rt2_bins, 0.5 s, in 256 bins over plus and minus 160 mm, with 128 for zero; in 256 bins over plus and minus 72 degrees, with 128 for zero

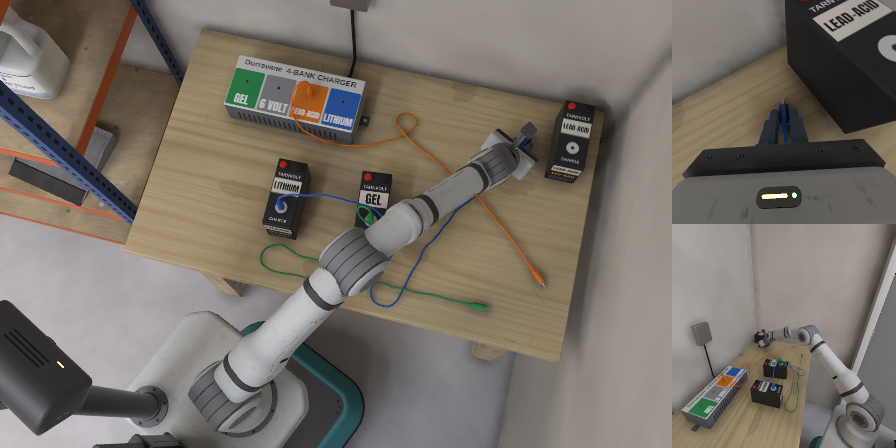R 884 -172 16, 71 -7 -70, -10 -100 0, 14. Base. Camera 188 -281 1538, 19 21 -96, 61 -79 -6

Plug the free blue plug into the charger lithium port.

0 123 138 154 121 129 135 255 128 128 128
